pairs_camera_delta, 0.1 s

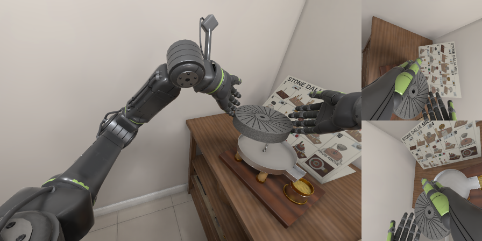R 244 -52 353, -68 -29 68, 63 24 74, 28, tips 56 104 74, 27 144 96, 4 150 106, -17 145 97, -40 122 86. L 202 -66 371, 97 22 -2, -1 -5 -100, 30, tips 55 -104 74, 26 -144 97, 4 -154 102, -18 -145 97, -40 -123 85. Base. Head 28 36. Camera 523, 0 -81 -59

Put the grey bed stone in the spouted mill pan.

R: position x=-5 y=-3 z=-6 rotation rx=+2.3 ry=-3.1 rz=+1.1 grip=+1 thumb thumb_x=+0 thumb_y=+0 thumb_z=+1 index index_x=+0 index_y=+0 index_z=+0 middle middle_x=+0 middle_y=+3 middle_z=-4 ring ring_x=-2 ring_y=-19 ring_z=+17 little little_x=+6 little_y=-9 little_z=+9 | L: position x=+17 y=+3 z=-17 rotation rx=-0.9 ry=+3.5 rz=-1.5 grip=-1 thumb thumb_x=+0 thumb_y=+0 thumb_z=+0 index index_x=+1 index_y=+0 index_z=+0 middle middle_x=+0 middle_y=+0 middle_z=+0 ring ring_x=-1 ring_y=+17 ring_z=+16 little little_x=+5 little_y=+12 little_z=+11 | base forward=-1 left=-2 turn_left=-0.2
